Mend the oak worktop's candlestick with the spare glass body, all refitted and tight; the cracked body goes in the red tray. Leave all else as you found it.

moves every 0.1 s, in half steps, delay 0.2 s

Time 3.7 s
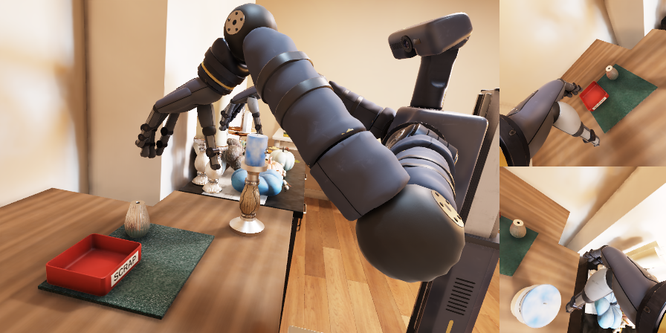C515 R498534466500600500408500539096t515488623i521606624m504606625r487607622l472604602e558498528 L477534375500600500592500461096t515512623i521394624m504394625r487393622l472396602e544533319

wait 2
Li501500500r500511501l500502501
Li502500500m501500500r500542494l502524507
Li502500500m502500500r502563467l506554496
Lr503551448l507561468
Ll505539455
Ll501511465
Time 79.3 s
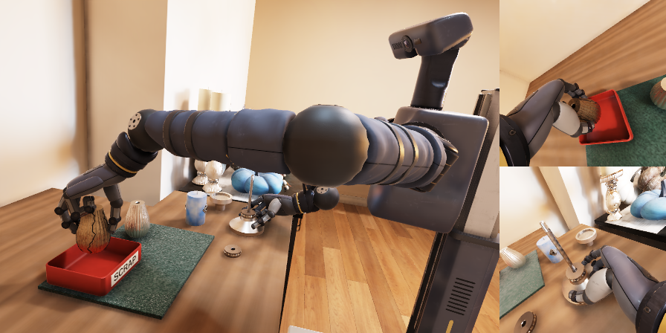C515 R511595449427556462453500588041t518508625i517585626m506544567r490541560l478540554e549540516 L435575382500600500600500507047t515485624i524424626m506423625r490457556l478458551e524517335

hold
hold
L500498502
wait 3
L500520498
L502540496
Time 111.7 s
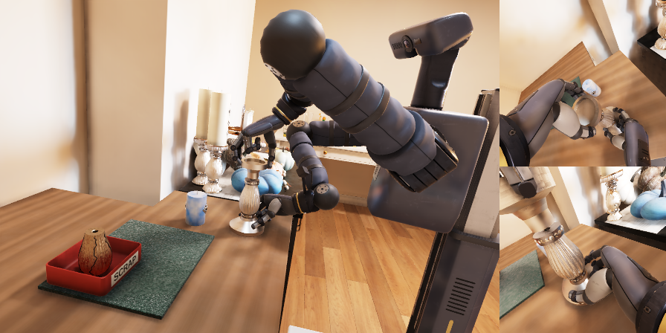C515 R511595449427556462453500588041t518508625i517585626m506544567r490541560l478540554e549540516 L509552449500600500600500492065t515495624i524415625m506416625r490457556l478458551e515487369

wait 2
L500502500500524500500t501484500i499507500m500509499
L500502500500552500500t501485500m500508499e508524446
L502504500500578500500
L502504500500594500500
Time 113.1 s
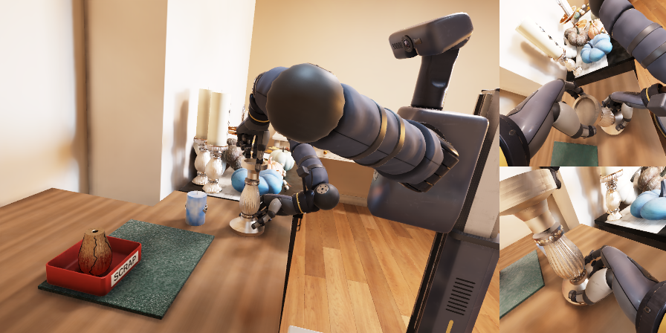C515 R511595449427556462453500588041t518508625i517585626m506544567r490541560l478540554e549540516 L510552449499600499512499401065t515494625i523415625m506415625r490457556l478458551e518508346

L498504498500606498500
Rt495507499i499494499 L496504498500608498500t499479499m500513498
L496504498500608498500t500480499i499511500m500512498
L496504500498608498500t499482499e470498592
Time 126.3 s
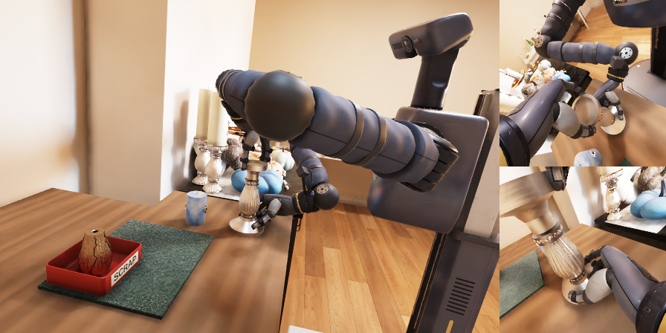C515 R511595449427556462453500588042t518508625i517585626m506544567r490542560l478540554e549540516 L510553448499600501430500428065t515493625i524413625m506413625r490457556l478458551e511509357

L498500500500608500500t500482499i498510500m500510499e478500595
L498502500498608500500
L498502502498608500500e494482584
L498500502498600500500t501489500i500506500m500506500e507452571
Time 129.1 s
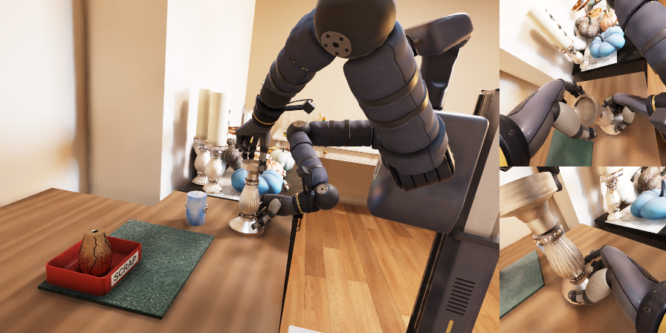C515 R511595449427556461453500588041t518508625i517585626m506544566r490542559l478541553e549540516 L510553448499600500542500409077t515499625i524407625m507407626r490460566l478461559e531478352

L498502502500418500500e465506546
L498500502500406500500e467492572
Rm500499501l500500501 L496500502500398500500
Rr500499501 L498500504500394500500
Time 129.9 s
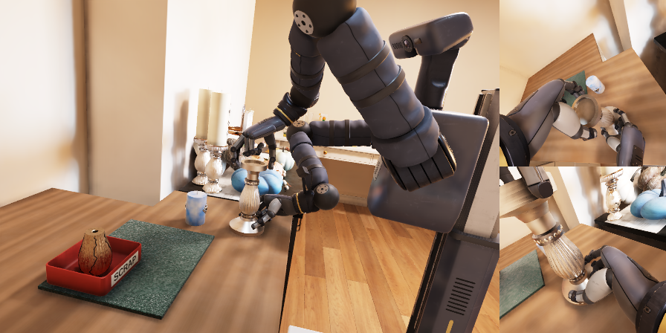C515 R511595449427556461453500588041t518508625i517585626m506544566r490542559l478541553e549540516 L510553449500600500598500518077t515499625i524407625m507407626r490460566l478461559e526469381

L498500500500450498500t500496500i500505500
L500500500500478498500t500496500i500504500m500505500
Lt501492500i500504500m500504499r500500499
Lt501479499i499510500m499510498r500500497l501499498
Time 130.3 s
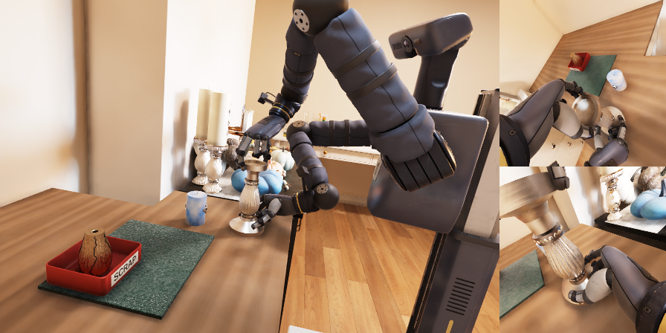C515 R511595449427556461453500588041t518508625i517585626m506544566r490541559l478541553e549540516 L509553449500600500573500568069t515496624i524412625m507411626r490460566l478461559e528467396

Lt502467496i498516499m499515497
L498502500500514500500t502469496r500500497l501499497
L498502500500536500500t502471496i499516499m500515498r500500497
L498502500500562500500t501474497i499515499m501514498l500500498
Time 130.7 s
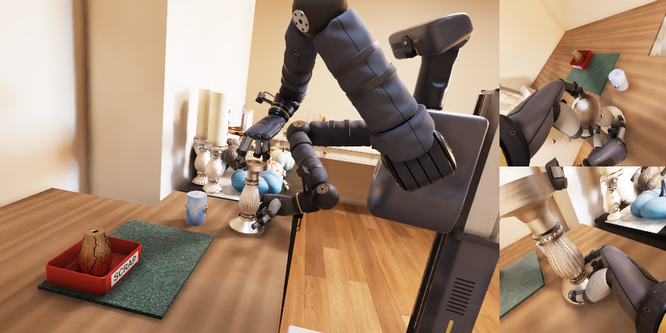C515 R511595449427556461453500588041t518508625i518585626m506544566r490541559l478541553e549540516 L510553449500600500571500570065t515493625i524414625m506413625r490459564l479460558e528467396

L498502500500586500500t501477497i499513499m501512498r500500497l500500498e497506428
L498502500500600500500t500480499i499511500m500510499l500500498
L498502500500606500500t500482499i499510500m500509499r500499497l500499498
L498502500500606500500t500484499i499509500m500508499l500499498e492548383
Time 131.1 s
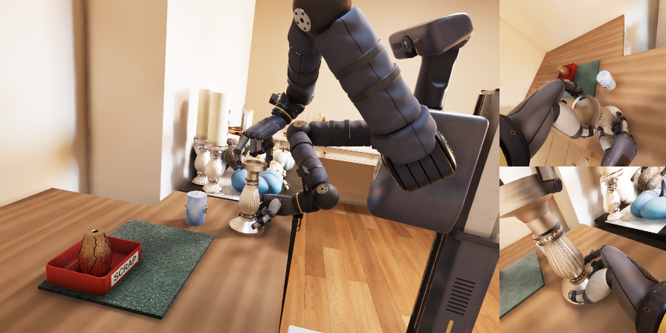C515 R511595449427556461453500588041t518508625i517585626m506544566r490541559l478541553e549540516 L510553449501600500597499525064t515493624i524414625m506413625r490460560l479460555e526469380

L500502498500604500500t500484499r500499497l500499498
L500502498500600500500l500499498
L498502498502592500500r500499498e500564416
L498502498502586500500
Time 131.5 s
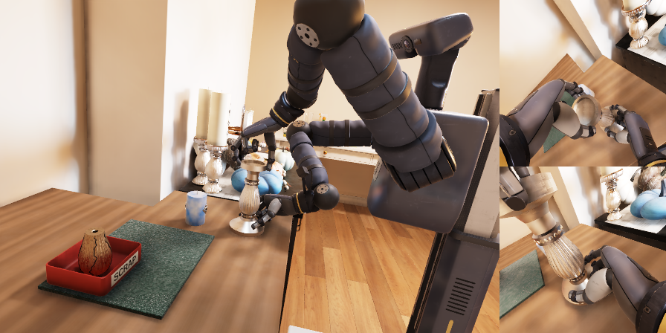C515 R511595449427556461453500588041t518508625i517585626m506544566r490541559l478541553e549540516 L510553449500600499591499458065t515494624i524414625m506413625r490459558l478459552e525478362

L498502500500582500500e485576451
L498502500500582500500t499483499r499499500e474594466
L496502498500582498500
L496502500500582498500
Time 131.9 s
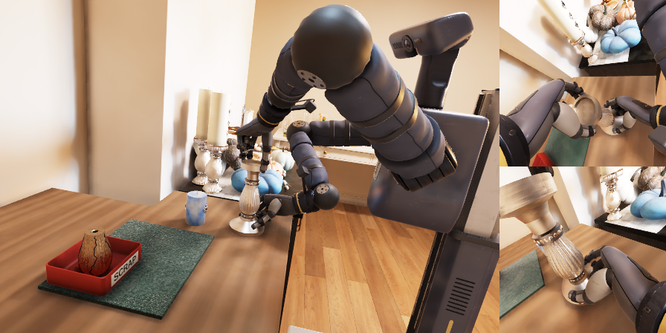C515 R511595449427556461453500588041t518508625i517585626m506544566r490541559l478541553e549540516 L510553449499600499546500411065t515494624i524414625m506413625r490458556l478458551e523492347

L498502500500584500500
L498502500500594500500
L496502500500602498500
L496502500500606498500e457518569
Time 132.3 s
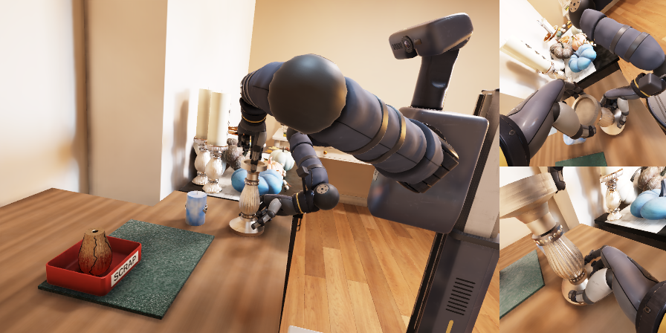C515 R511595449427556461453500588041t518508625i517584626m506544566r490541559l478541553e549540516 L510553448499600500487500401065t515494624i524414625m506413625r490457556l478458551e518505347

L498502500498606498500
L498502502498606500500e462506592
L498502502498606500500
L498502502498608500500e476500595
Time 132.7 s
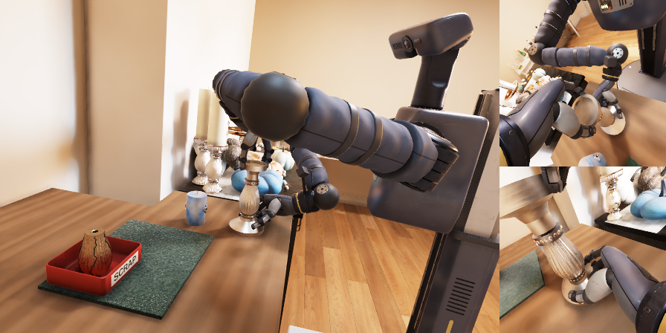C515 R511595449427556462453500588041t518508625i517584626m506544566r490541559l478541553e549540516 L510553448499600501422500438065t515493624i524414625m506413625r490457556l478458551e510509360

L498502502498608500500
L498502502498606500500e488496587
L498502502498604500500t499487500i499508500m501507500e501464578
L498502502498588500500t499495500i500503500m500503500e510448561
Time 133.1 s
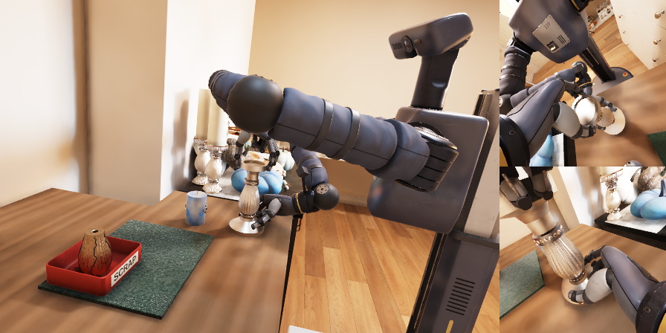C515 R511595449427556462453500588041t518508625i517584626m506544566r490541559l478541553e549540516 L510553448500600502402500521065t515493624i524414625m506413625r490457556l478458551e504510383

L498502502496568502500t500501500i500499500m500499500e511458545
L498502502498540502500t500502500i500498500m500498500
L498502502498512500500t500503500i500497500m500497500
L498502500498482500500t500504500i500496500m500496500e502494494
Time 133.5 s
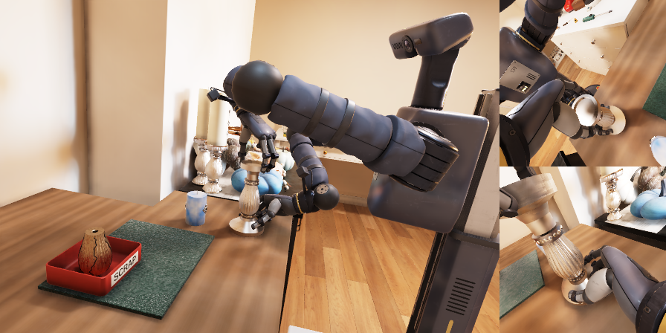C515 R511595449427556462453500588041t518508625i518585626m506544566r490541559l478541553e549540516 L509553448501600501427500569067t515494624i524413625m506412625r490457556l478458551e505503392

L498500500498454500500t500504500i500496500m500496500r500501504l500500502
L500498500500426500500m500498500l501502505e503496456
L500500500500406500500t500501500i499499500r501503504l500501503
L498500498500396500500r500501505l501502505e507500426
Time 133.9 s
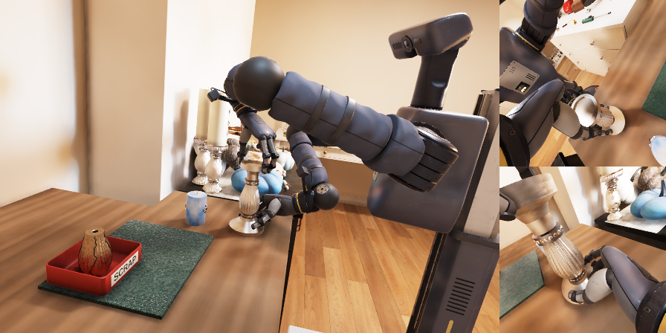C515 R511595449427556461453500588041t518508625i518584626m506544566r490541559l478541553e549540516 L509553448500600500421500561075t515498624i524408625m506408625r490458557l478458552e505502391

L498500498500394500500r500501505
L500500500500394500500r500500504e522492409
L500500500500394500500l500500502
L500500500502394500500r500500501e536488408
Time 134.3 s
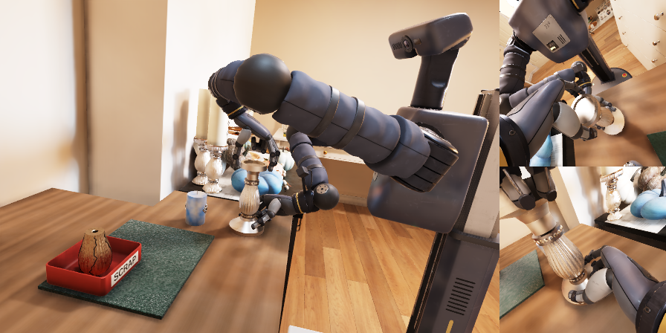C515 R511595449427556461453500588041t518508625i518585626m506544566r490541559l478541553e549540516 L509553448500600500402500482077t515500624i523407625m506407625r490460564l479461558e508501371

L500500500502394500500r500500501l500500501
L500500500502394500500e547478425
L500500502500396500500
L500500502500404500500e551450461
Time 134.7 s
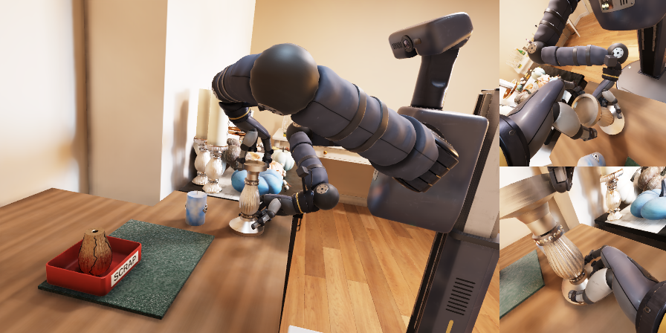C515 R511595449427556461453500588041t518508625i518585626m506544566r490541559l478541553e549539516 L509553448500600500436500423077t515500624i523407625m506407625r490460566l478461559e514499357

L500500502502414500500
L500498502502422500500
L500498502500428500500e549412523
L500500500498434500500
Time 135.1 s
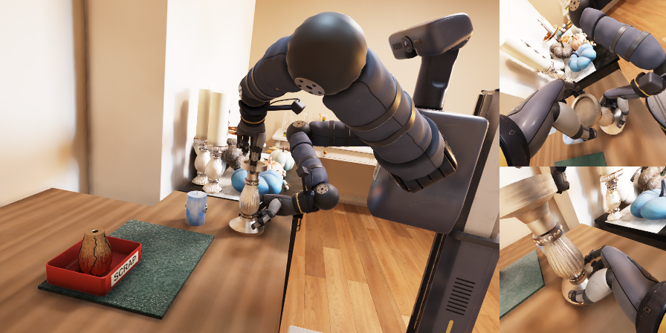C515 R511595449427556461453500588041t518508625i518585626m506544566r490541559l478541553e549540516 L509553448500600500502500400077t515500624i523407625m506407625r490460566l478461559e524490348

L500500500498436500500e535432540
L498502502500434500500e512468531
L496502502500432500500e490492527
L498502502500428500500e474502534
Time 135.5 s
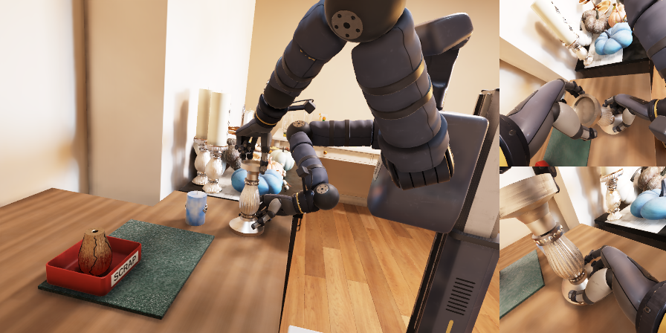C515 R511595449427556461453500588041t518508625i518584626m506544566r490541559l478541553e549540516 L510553448500600499555500417077t515500624i523407625m506407625r490460566l478461559e534472356

L498500502500414500500e461508550
L498500502500402500500e457504575
L498500502500396500500
L498500502500394500500
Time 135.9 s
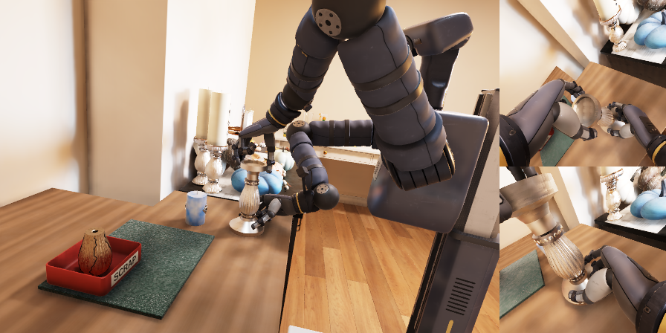C515 R511595449427556461453500588041t518508625i518585626m506544566r490541559l478541553e549540516 L510553448500600499588500453077t515500624i523407625m506407625r490460566l478461559e529473362

L500502502500392500500
L500502502500394500500t500497500i500503500m500503500e511480603
L498502500500412498500t500495500i500505500m500505500
L498500500500434498500m500505500
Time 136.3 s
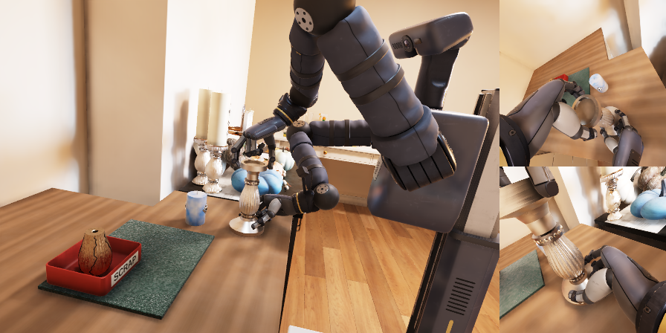C515 R511595449427556461453500588041t518508625i518584626m506544566r490541559l478541553e549540516 L510553448500600500596500529077t515500624i523407625m506407625r490460566l478461559e526468384

L498500500498462500500t500495500i500505500m500505500
L498502500498486500500t500499500i501500500m500501500
Lt501488500i500505500m500505499r500500499l500500499
Lt502475498i499511500m500511498r500500497l501500497
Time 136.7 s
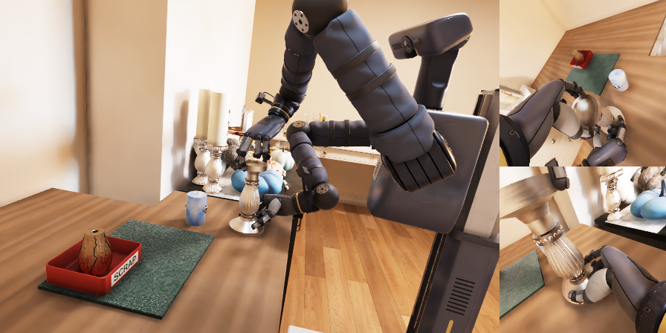C515 R511595449427556461453500588041t518508625i518585626m506544566r490541559l478541553e549540516 L509553449500600499569501572068t514495624i524413625m506412625r490460566l478461559e528467397

Lt503465495i498516499m500516497
Lt503469496m500515498r500500497
L498500500500510500500t503472497r500500497l501500498
L498500500500534500500t503475497i499513499m500513498l500500498
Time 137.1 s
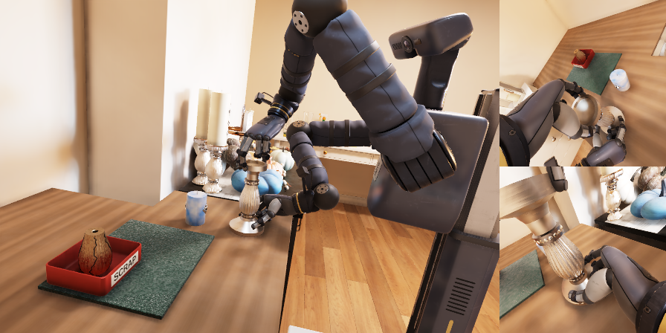C515 R511595449427556461453500588041t518508625i518585626m506544566r490541559l478541553e549540516 L510553449500600500569500572065t514493624i524414625m506413625r490460564l479461557e528467397

L498502500500560500500t502478498i499511500m500511499r500500497l500500498e501496454
L498502500500586500500t501480499i499509500m500509499r500500497l500500498
L498500500500602500500t500482499i499508500m501508499l500499498
L498500500500606500500t500483499r500499497l500499498e489530389
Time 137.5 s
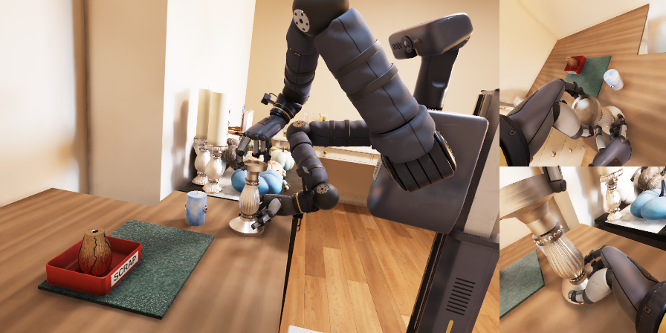C515 R511595449427556461453500588041t518508625i518585626m506544566r490541559l478541553e549540516 L509553448500600500588500547065t516494624i524414626m506414625r490460560l479461554e527467387

L500502500500606500500t500482499l500499498
L500502500500606500500t500481499i499509500m500509499e494558381
L500502500502602500500
L500502498502592500500r499498499l500499499
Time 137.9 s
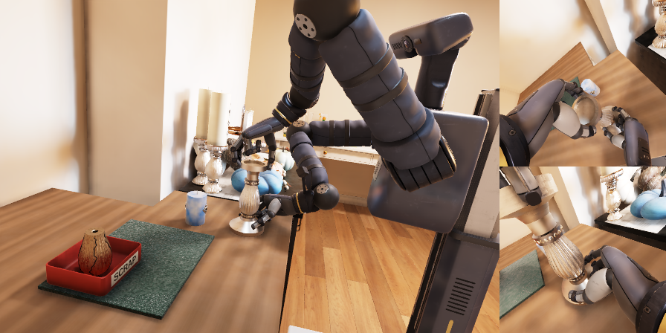C515 R511595449427556461453500588041t518508625i518585626m506544566r490541559l478541553e549540516 L510553449500600499598500480065t516494624i524414626m506413625r490459557l479460552e525473369

L498502500500584500500t500480499i499510500m501510499
L498502500500582500500t500480498i499511499e491566451
L498502500500580500500t500479498e478584462
L498502500500580500500t500478498m500511498e469592478
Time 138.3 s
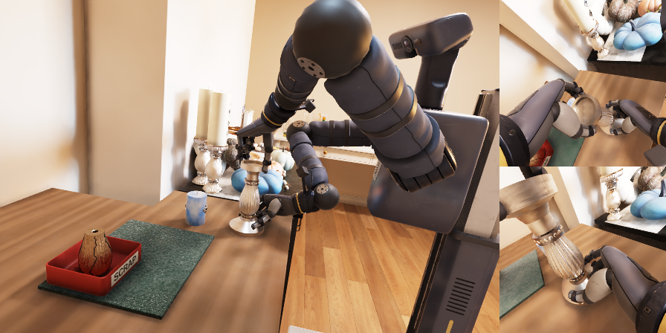C515 R511595449427556462453500588041t518508625i518585626m506544566r490541559l478541553e549540516 L510553448500600500562500421065t516493625i524413626m506413625r490458556l478459551e525487350

L498502500500584500500t500479498e466588496
L498502498500588500500t500481499i499510500m500510499
L498502498500596500500t500482499i499509500m501509499
L498502500500604500500
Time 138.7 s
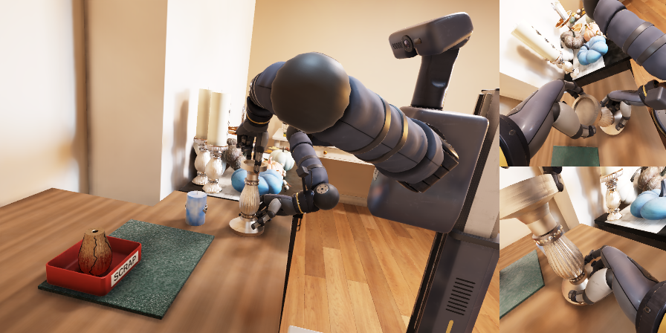C515 R511595449427556462453500588041t518508625i518584626m506544566r490541559l478541553e549540516 L510553448500600500506500400065t515493624i524414625m506413625r490458556l478458551e519505346

L498502500500606500500i499510500
L498502500500608500500t500482499m500510499e461510580
L498502500500608500500t500481499
L498502500500608500500
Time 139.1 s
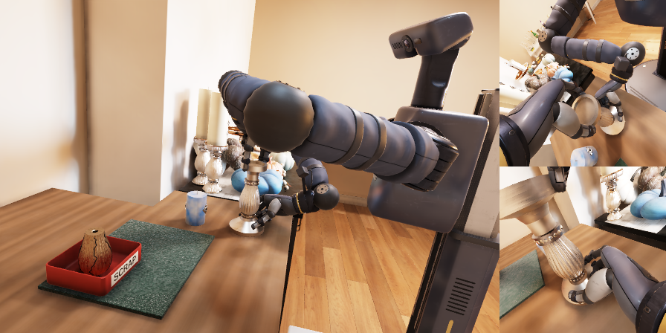C515 R511595449427556462453500588041t518508625i518584626m506544566r490541559l478541553e549540516 L510553448500600500437500422065t515493625i524413625m506413625r490458556l478458551e511513356

L498502500500608500500t500480498i499511499m501511498e476500593
L498502502500606500500t500479498
L498502502498606500500e490484588
L498502502498606500500t500481499i499509500m500509499e505446576
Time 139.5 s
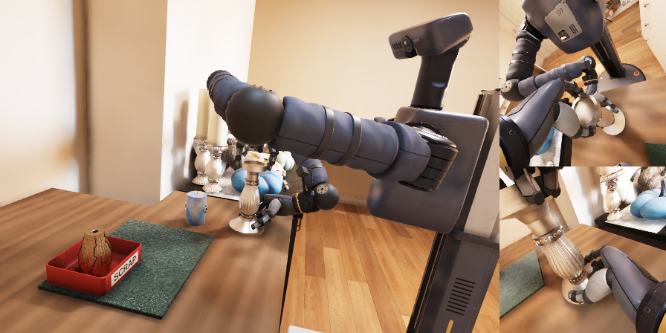C515 R511595449427556462453500588041t518508625i518584626m506544566r490541559l478541553e549540516 L510553448500600501400500501065t515493624i524414625m506413625r490458556l478458551e503514379

L498502500500592502500t500492500i499504500m500504500e512434559
L498500500500572502500t500501500i500499500m500499500e515444541
L498502500498546500500t500502500i500498500m500498500e512462525
L498502500t499503500i500497500m500497500
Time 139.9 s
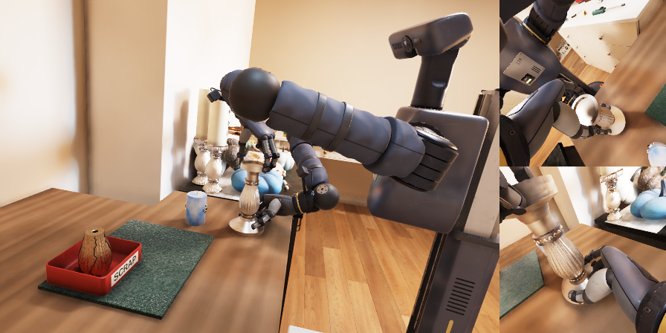C515 R511595449427556461453500588041t518508625i518584626m506544566r490541559l478541553e549540516 L510553448500600501421500561065t515494625i524413625m506413625r490458556l478458551e504505390

L498502500500486500500t499503500i500496500m500496500
L498500500500460500500t499504500i500496500m500496500r500502502l500501501
L498500498500452500500t500502500r500502506l501502505
L498502500500458500500r500500505l500501504
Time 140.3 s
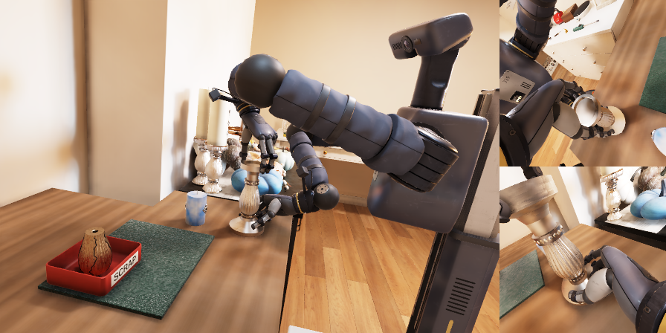C515 R511595449427556461453500588041t518508625i518584626m506544566r490541559l478541553e549540516 L510553448501600500428500570074t515498624i524409625m506409625r490458556l478458551e506501392

L498502500500464500500r500500503l500501503e501496478
L498500500500464500500r500500502l500500502
L498500500500464500500r500500502
L498500500500466500500r500500502l501500502
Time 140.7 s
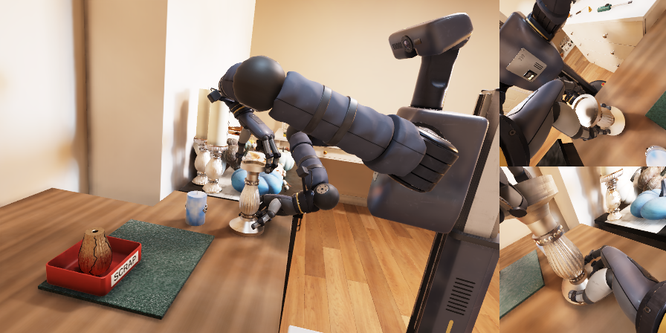C515 R511595449427556461453500588041t518508625i517584626m506544566r490541559l478541553e549540516 L510554448500600500412500548077t515499624i524408625m506407625r490459561l478460555e506501388

L500500500500446500500r500500502e507496458
L500500500502416500500r500500502l500500502
L498500498502400500500r500500502l500500502e518494415
L498500498500396500500
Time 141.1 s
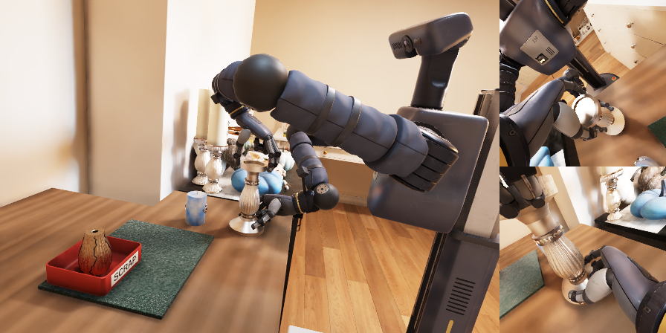C515 R511595449427556461453500588041t518508625i518584626m506544566r490541559l478541553e549540516 L510553448500600500402500518077t515499624i524408625m506407625r490459564l478460557e506501382

L500500500500396500500r500501501e532490412
L500502502500396500500
L500500500502396500500e545480421
L500500500502396500500
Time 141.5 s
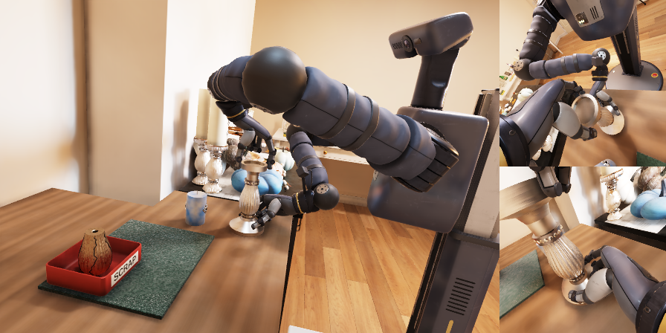C515 R511595449427556461453500588041t518508625i518584626m506544566r490541559l478541553e549540516 L510554448500600500417500445077t515499624i524408625m506407625r490459566l478460559e511500364

L500500500500400500500e551456451
L500500502500410500500
Rt496507499i498494500 L500498502502418500500e550428495
L500500502502428500500
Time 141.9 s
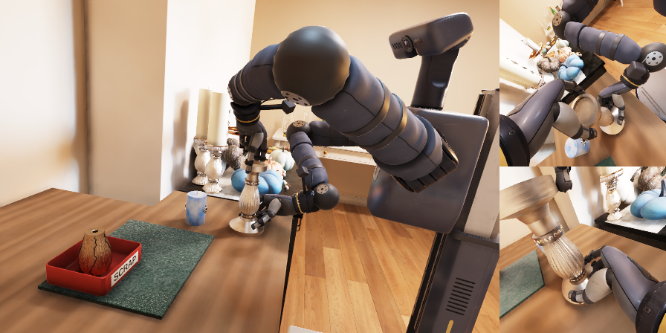C515 R511595449427556461453500588041t518508625i518585626m506544566r490541559l478541553e549540516 L510554448500600499478499402077t515499624i524408625m506407625r490460566l478460559e521493350

L498500502500436500500
L498500502498438500500e545420545
Rt496505500i499495500r500501499 L498500502498438500500e533440542
Rt495503500i498497500 L498500502500438500500e514470533
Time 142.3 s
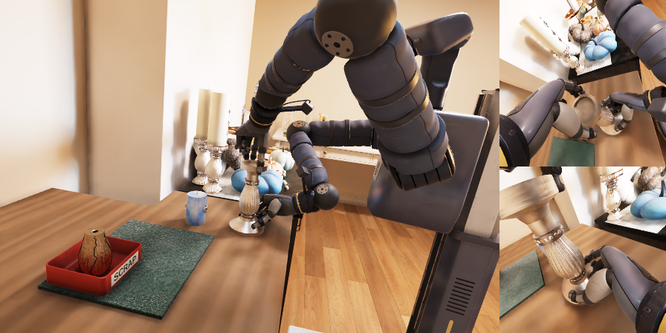C515 R511595449427556462453500588041t518509624i517585626m506544566r490541559l478541553e549540516 L510554448500600500532500405077t515499624i524408625m506407625r490460566l478460559e532477352

Rt495502500i498498500m500500501r500500501 L498500500500436500500e492492526
Rm500500502r500499502l501499501 L498502500500428500500e474504532
Rt496504500i499496500l501499502 L498502502500412500500e459512551
Rt496507500i499494500l500500501 L498500504500398500500e447518573
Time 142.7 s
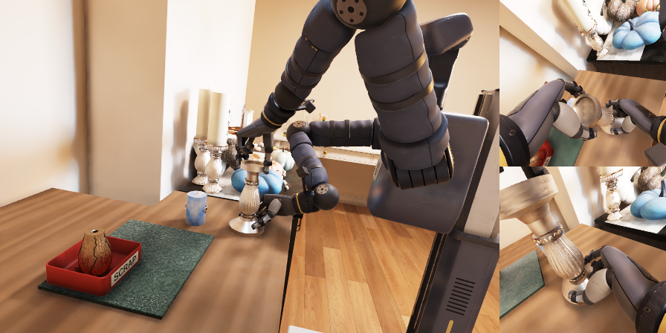C515 R511595449427556462453500588042t518508624i517585626m506544566r490542559l478541553e549540516 L510553448500600499571500430077t515499624i524408625m506407625r490460566l478460559e535469359

Ri499493500m500500499r500500499l500501499 L496500504500394500500e462502594
Rm500500498r500501498 L498502502500394500500
Rl500501498 L500502502500394500500
Ri499494500m500501498r500501498 L500500502500404500500t500495500i500505500m500505500e508482593
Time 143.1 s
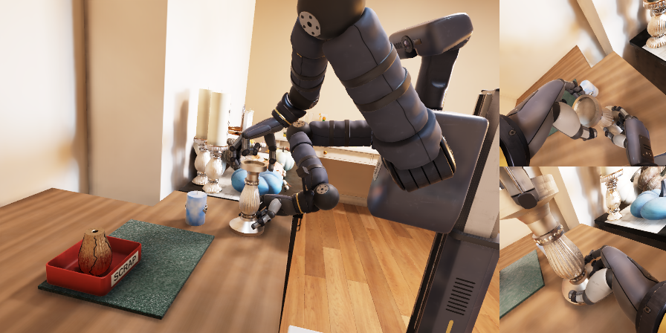C515 R511595449427556462453500588041t518508624i517585626m506544567r490541560l478541554e549540516 L509553448500600500600500502077t515499624i524408625m506407625r490460566l478460559e526469380

Ri498495500 L498500500500422498500
Rt495506500 L498502498500446498500i500505500m500505500
Lt501500500i500501500m500501500
Rt496506500m500500501r500500501 L498500500500494500500t501491500i499504500m500503499r500500499
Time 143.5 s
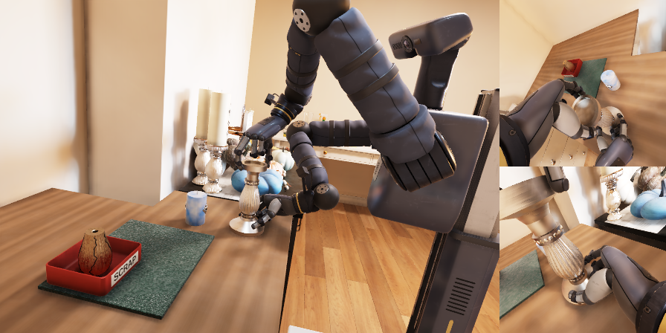C515 R511595449427556461453500588042t518508625i517585626m506545565r490542558l478541553e549540516 L509553449500600500581500558070t515496624i524411625m506411625r490460566l478460559e527467393

Rt496507500i499494500 Lt502478499i499510500m500509499r500500497l501500498
Lt502466496i499516500m500515498
Rl501499501 L498502500498512500500t502468496i499515499r500500497l501499497
L498502500500534500500t502470496i499516499m500515498r500500497
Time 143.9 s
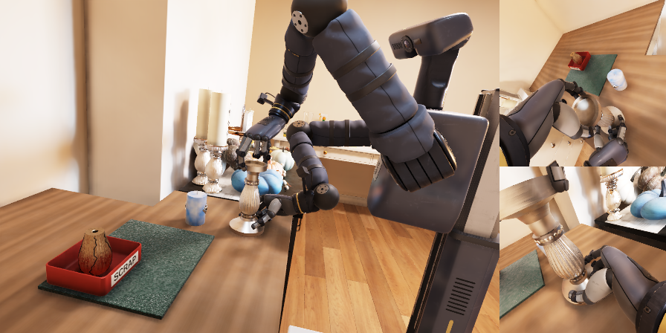C515 R511595449427556461453500588042t518508625i517585626m506545566r490542558l478541553e549540516 L510553448500600500574500567066t515494624i524414625m506413625r490460565l478460559e527467395

L498502502500562500500t502472497i498514499m500513498l501500498
Rm500499500r500499500 L498502502500588500500t502475497i499513499m500512498r500500497l500500498e495508426
L500502500500602498500t502477498i499512499m500511499l500500498
L500502500500606500500t501478498i499511499m500510499r500499497l500500498e492536385
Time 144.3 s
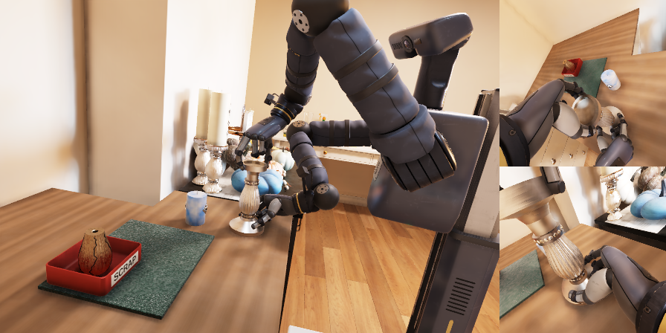C515 R511595449427556461453500588042t518508625i517585626m506545566r490542559l479540553e549540516 L510553449500600500588500547064t515493625i524415626m506414625r490460561l479460556e526468390

Rm500500501 L500502500500606500500t501480498i499511499l500499498
L500502500500606500500t501481499i499510500m500509499r500499498l500499498e496562385
L500502500500600500500t500482499r500499498l500499498
L500502500500590500500t500483499i499509500
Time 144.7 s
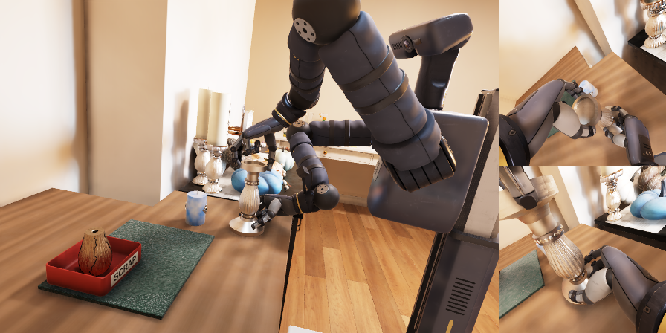C515 R511595449427556462453500588041t518509625i517585626m506544567r490542559l479540553e549540516 L510553449500600499593500463065t515493625i524414625m506413625r490459558l478459553e525479361

L498502500500584500500t500482499i499510500r500499499
L498502500500580498500e487574455
L498502500500580498500e476586468
L498502500500580500500t501480498i499511499m501510498r499498500
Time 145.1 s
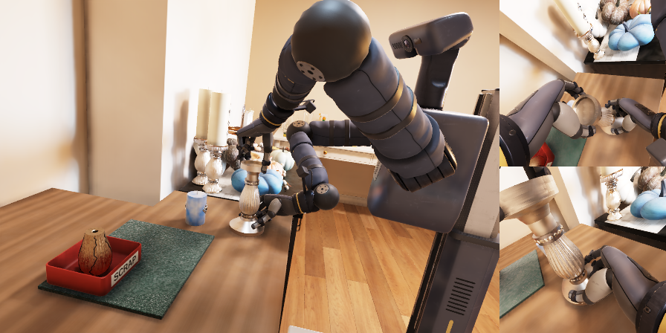C515 R511595449427556462453500588041t518509625i517585626m506544567r490542559l479540553e549540516 L510553449499600499556500417065t515493625i524414626m506413625r490459556l478458551e524489349

L498502500500582500500
L498502500500586500500
L498502500500592500500
L498502500500600500500t500482499i499510500m500509499
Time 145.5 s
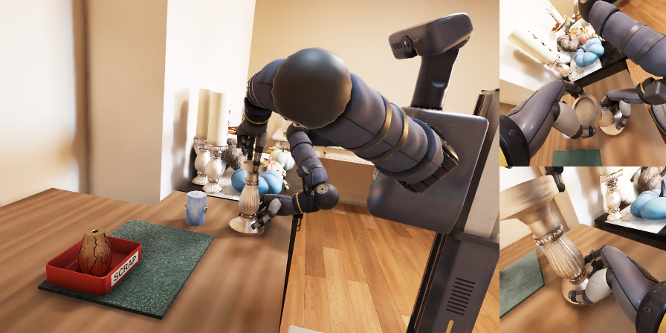C515 R511595449427556462453500588041t518509625i517585626m506544567r490542559l479540553e549540516 L510553448500600500500500400065t515493624i524414625m506414625r490457556l478458551e519503346

L498502500500598500500t499484499i499509500m500508499e462516564
L498502500500582500500t499485500
L498500500500564500500i499509500
L498502500500552500500t499485499
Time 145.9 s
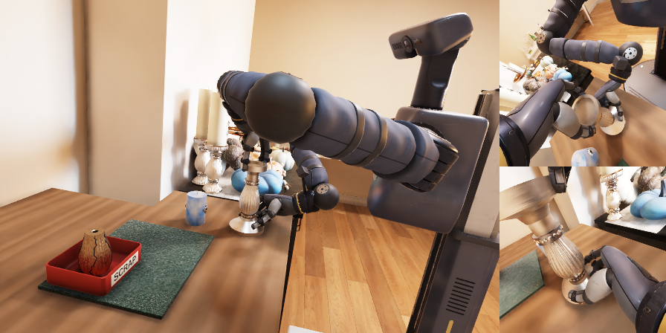C515 R511595449427556462453500588041t518508625i517585626m506544567r490542559l479540553e549540516 L510553448500600500436500423065t515493624i524414625m506413625r489457556l478458551e511509356

L498502500500548500500t499481498i499510499m500509499e485500541
Rr499500501l500500501 L498502500500548500500t500477498i499512500m500511499
L498502500500548500500t499478498i499512499
L498500500500546500500t499480499i499511500m501510499
